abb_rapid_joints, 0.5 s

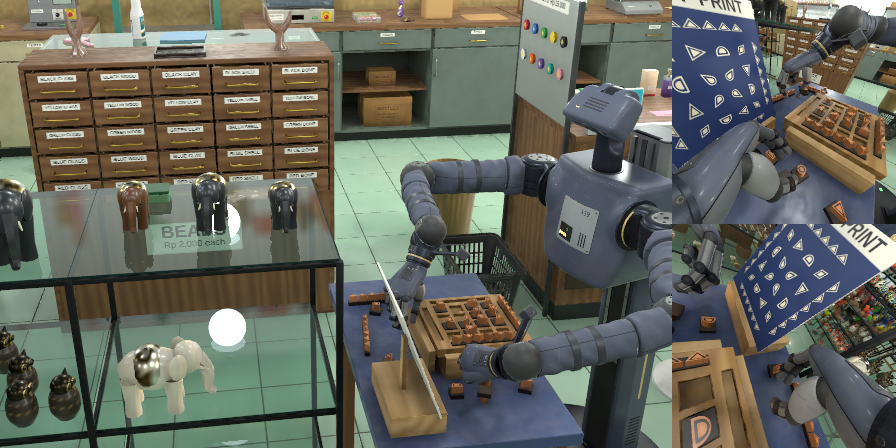R joints 90 24 -92 94 62 -62 51, 594 2 869, 0 1 -100, 90 44 0, 26, tips 15 26 124, 23 67 126, 6 67 126, -10 40 66, -21 39 60. L joints 85 52 -94 69 145 -75 -33, 535 235 872, -54 -42 -73, -61 79 0, 28, tips 15 -25 124, 24 -69 126, 7 -68 125, -10 -40 66, -21 -39 60. Torso joints 575. Camera 1412 1379 1828, -38 -83 -41, -91 42 0
T_ROB_R: MoveAbsJ [90.0,24.2,-92.0,93.6,62.2,-62.0,51.1], vmax, fine, tool0;
T_ROB_R: g_MoveTo 26.0;
T_ROB_R: Set_thumb [15.2,26.2,124.3];
T_ROB_R: Set_index [23.3,67.4,125.7];
T_ROB_R: Set_middle [6.0,67.1,125.5];
T_ROB_R: Set_ring [-9.8,40.0,66.2];
T_ROB_R: Set_little [-21.4,38.8,59.8];
T_ROB_L: MoveAbsJ [84.6,52.3,-94.2,68.8,145.4,-75.0,-33.3], vmax, fine, tool0;
T_ROB_L: g_MoveTo 28.3;
T_ROB_L: Set_thumb [15.0,-24.9,124.5];
T_ROB_L: Set_index [23.5,-68.6,125.8];
T_ROB_L: Set_middle [6.6,-67.8,124.8];
T_ROB_L: Set_ring [-9.7,-40.1,65.7];
T_ROB_L: Set_little [-21.2,-39.1,59.7];
Set_torso [574.9];

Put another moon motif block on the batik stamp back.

T_ROB_R: MoveAbsJ [90.1,24.2,-91.9,93.6,62.3,-62.1,51.1], vmax, fine, tool0;
T_ROB_R: Set_thumb [15.3,26.3,124.3];
T_ROB_R: Set_index [23.3,67.9,125.7];
T_ROB_R: Set_middle [5.9,67.2,125.6];
T_ROB_R: Set_ring [-9.8,40.1,65.9];
T_ROB_R: Set_little [-21.2,38.8,59.8];
T_ROB_L: MoveAbsJ [73.9,59.3,-84.5,76.4,146.8,-64.1,-21.7], vmax, fine, tool0;
T_ROB_L: g_MoveTo 28.1;
T_ROB_L: Set_thumb [15.0,-25.0,124.2];
T_ROB_L: Set_index [23.7,-69.2,125.6];
T_ROB_L: Set_middle [6.6,-67.9,124.8];
T_ROB_L: Set_ring [-9.7,-40.1,65.2];
T_ROB_L: Set_little [-21.0,-39.1,59.8];
Set_torso [573.5];
